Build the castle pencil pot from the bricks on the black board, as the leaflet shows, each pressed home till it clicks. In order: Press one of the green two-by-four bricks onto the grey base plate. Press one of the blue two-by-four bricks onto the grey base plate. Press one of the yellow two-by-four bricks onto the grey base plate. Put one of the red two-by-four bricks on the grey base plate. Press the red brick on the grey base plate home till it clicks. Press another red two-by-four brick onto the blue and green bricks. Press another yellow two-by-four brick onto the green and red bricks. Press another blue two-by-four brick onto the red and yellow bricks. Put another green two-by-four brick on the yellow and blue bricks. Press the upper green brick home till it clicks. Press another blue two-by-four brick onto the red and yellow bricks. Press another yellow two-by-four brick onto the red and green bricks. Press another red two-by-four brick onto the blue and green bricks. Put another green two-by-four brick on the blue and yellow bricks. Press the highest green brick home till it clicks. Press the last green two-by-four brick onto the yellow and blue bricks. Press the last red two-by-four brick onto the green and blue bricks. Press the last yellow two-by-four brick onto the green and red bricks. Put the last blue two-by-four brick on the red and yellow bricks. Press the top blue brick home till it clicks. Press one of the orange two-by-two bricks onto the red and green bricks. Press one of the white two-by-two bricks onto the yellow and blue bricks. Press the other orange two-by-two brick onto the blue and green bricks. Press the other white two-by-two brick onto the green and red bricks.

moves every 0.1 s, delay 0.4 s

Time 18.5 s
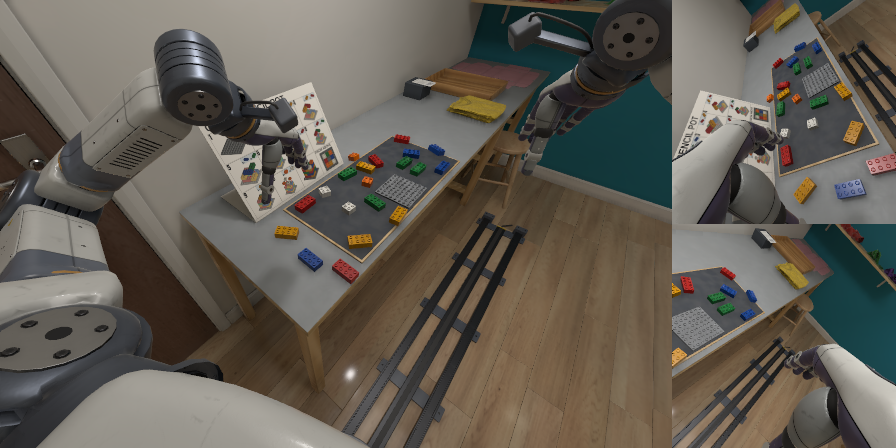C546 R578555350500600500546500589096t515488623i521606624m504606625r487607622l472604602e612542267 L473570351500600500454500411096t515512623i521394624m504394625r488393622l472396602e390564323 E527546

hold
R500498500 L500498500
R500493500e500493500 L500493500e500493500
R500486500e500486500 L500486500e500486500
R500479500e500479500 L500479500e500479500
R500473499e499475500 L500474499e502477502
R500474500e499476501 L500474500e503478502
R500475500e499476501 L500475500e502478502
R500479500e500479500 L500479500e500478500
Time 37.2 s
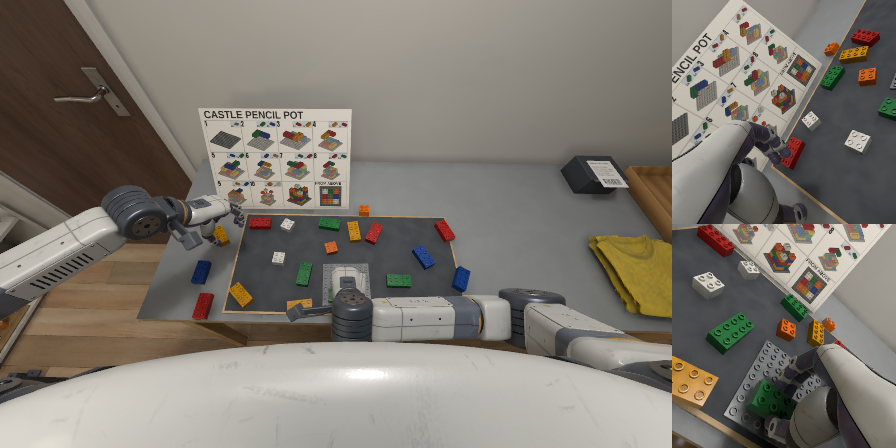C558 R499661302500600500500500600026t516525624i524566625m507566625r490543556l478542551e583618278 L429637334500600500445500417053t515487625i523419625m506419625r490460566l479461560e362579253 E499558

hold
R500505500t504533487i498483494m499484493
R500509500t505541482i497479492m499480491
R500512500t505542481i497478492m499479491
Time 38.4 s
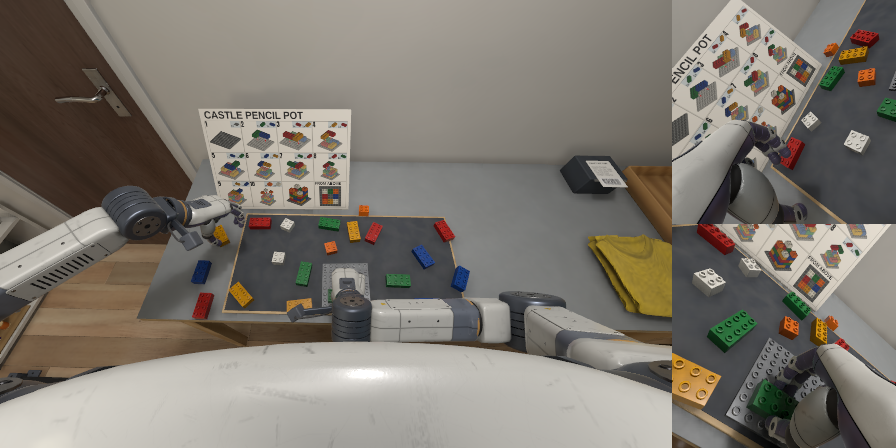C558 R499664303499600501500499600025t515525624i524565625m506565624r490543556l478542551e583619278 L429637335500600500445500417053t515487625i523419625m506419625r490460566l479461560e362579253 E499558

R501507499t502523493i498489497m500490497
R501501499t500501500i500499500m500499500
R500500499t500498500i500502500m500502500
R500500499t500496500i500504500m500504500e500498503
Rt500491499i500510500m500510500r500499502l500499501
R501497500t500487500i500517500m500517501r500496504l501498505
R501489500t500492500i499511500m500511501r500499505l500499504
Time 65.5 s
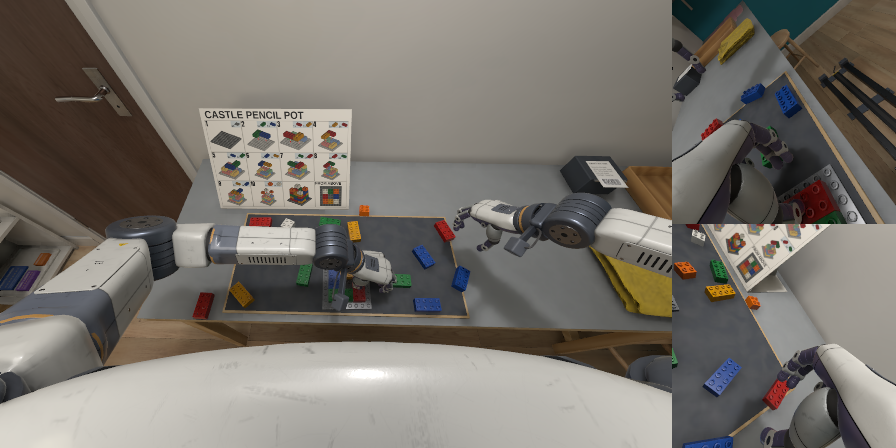C558 R579637331500600500449500586054t515512624i523582625m506581625r490540566l479539560e637554251 L519661308499600501400499500042t514483624i524426626m507426625r490460566l479461559e415598304 E499558

L496505500t501494501e493499498
L497499500
L499495500t501496500
L500494499
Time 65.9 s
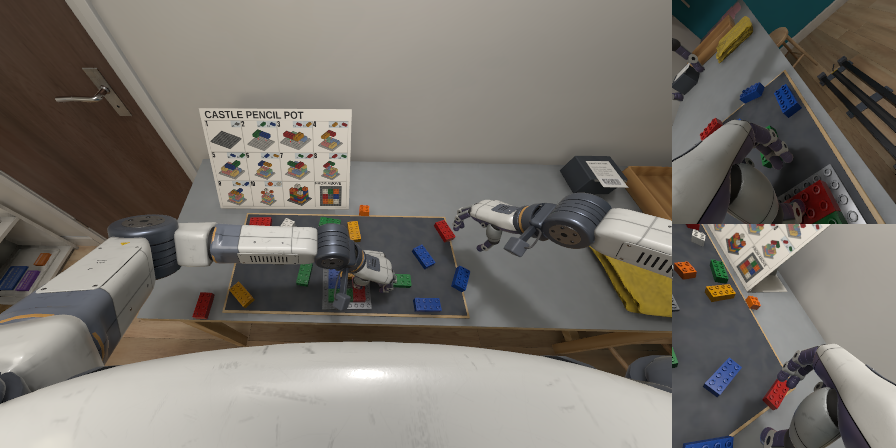C558 R579637331500600500449500586054t515512624i523582625m506581625r490540566l479539560e637554252 L519661308498600501400498500042t515483624i524426626m507426625r490460566l479461559e416598304 E499558

Lt500499500
Lt500502500
Lt499503500
hold
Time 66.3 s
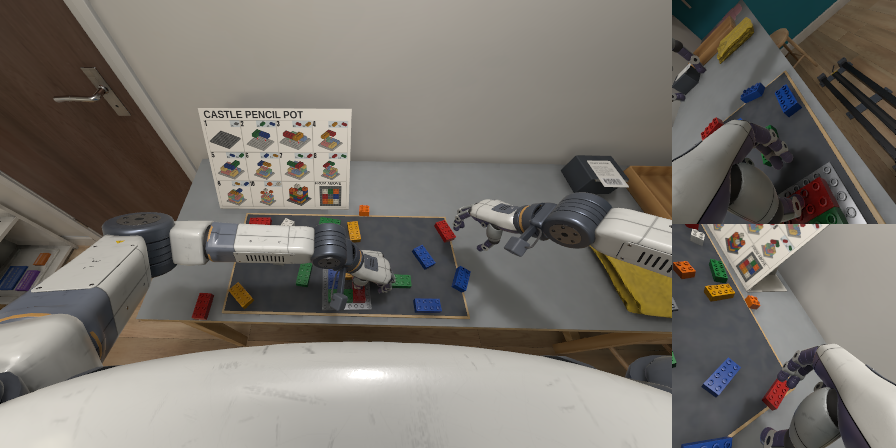C558 R579637330500600500449500586054t515512624i523582625m506581625r490540566l479539560e637554250 L518659307499600500400499500036t515478625i524426626m507426625r490460566l479461559e414597304 E499558

hold
hold
L496490502500498500500t500508500i500493500m500492501
R500500500500499500500 L489481504500495500500
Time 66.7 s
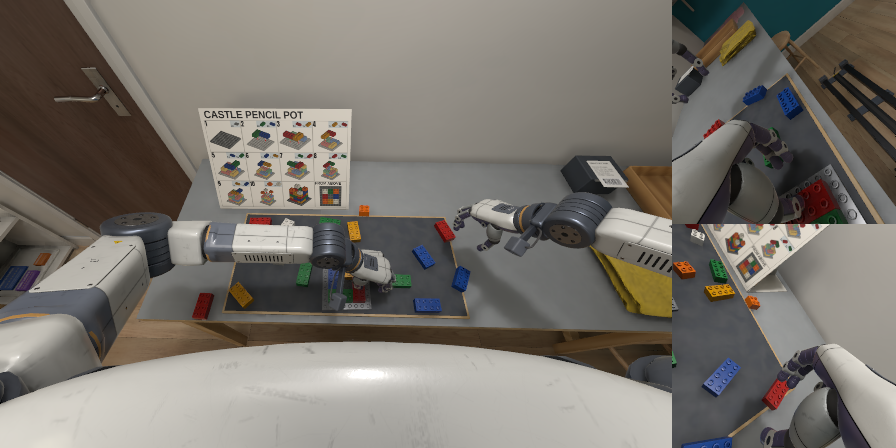C558 R579637331500600500449500586054t515512624i523582625m506581625r490540566l479539560e637554251 L518659307500600500400500500038t515479625i524426626m507426625r490460566l479461559e414596304 E499558

R500498502500495500500 L475474509500490500500m500494500
R500496505500489500500 L461475511499486500500
R500497510500480500500 L450477515500483500500
R499501513500474500500 L446480516500483500500
R500505517500470500500 L445483517500483500500
